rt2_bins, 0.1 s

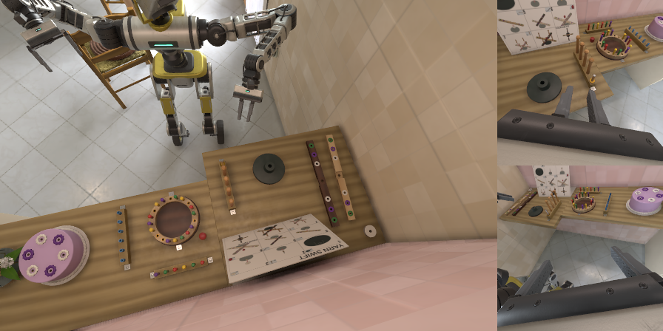R 218 -351 339, 64 47 -61, 60 -80 1, 110. L 432 315 239, 73 -21 -65, -36 -93 -9, 27. Base. Camera 934 248 1094, -32 8 -94, 8 100 6

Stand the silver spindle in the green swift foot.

0 128 128 128 128 128 128 0 137 120 115 126 128 124 192 128 128 128
